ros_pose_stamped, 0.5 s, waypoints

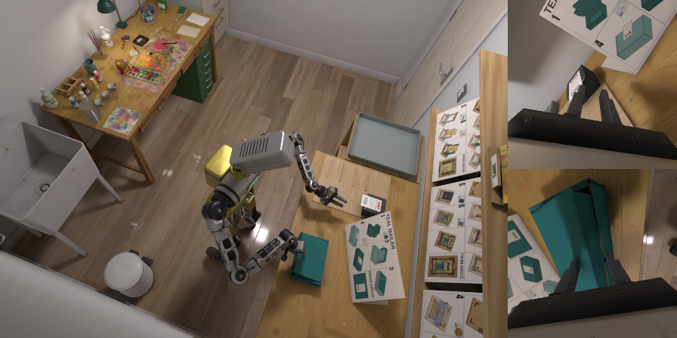R 462 -61 894, 44 13 -89, -85 -26 -45, 50. L 534 327 912, 94 20 -27, -15 -47 -87, 27. Base. Camera 419 -594 2499, -23 44 -86, 83 55 6
right_pose: {position: {x: 0.4617, y: -0.0613, z: 0.8937}, orientation: {x: -0.782, y: 0.578, z: -0.140, w: 0.187}}
right_gripper: {position: 0.0497}
left_pose: {position: {x: 0.5345, y: 0.3271, z: 0.9121}, orientation: {x: -0.715, y: 0.355, z: -0.474, w: 0.373}}
left_gripper: {position: 0.0272}
base: {forward: 0.0000, left: 0.0000, turn_left: 0.000}

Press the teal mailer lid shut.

right_pose: {position: {x: 0.4616, y: -0.0614, z: 0.8931}, orientation: {x: -0.782, y: 0.578, z: -0.140, w: 0.186}}
right_gripper: {position: 0.0496}
left_pose: {position: {x: 0.5668, y: 0.4086, z: 0.9057}, orientation: {x: -0.656, y: 0.483, z: -0.380, w: 0.438}}
left_gripper: {position: 0.0302}
